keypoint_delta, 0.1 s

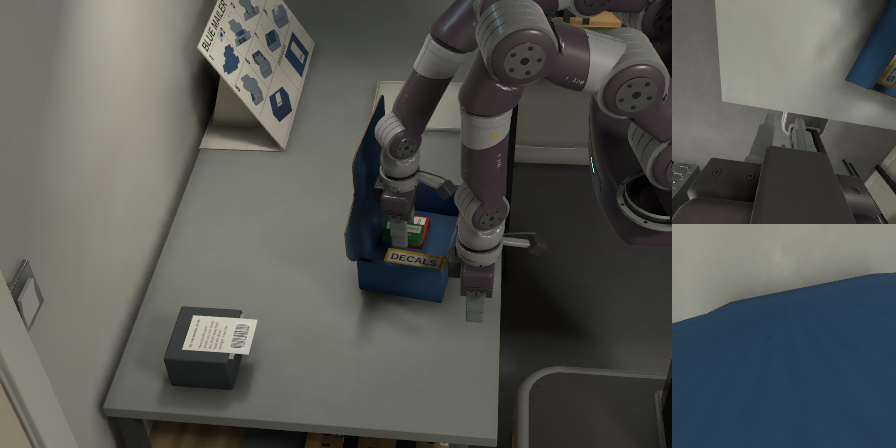R 38 1233 1283, 1 100 1, 28 -1 96, 39. L 144 1180 1045, -1 100 0, 15 0 99, 28. Base. Camera 1321, -5 68 73, 100 7 0

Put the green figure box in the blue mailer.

R500542498499499503497501494 L500500500500500500500500500 B500500500
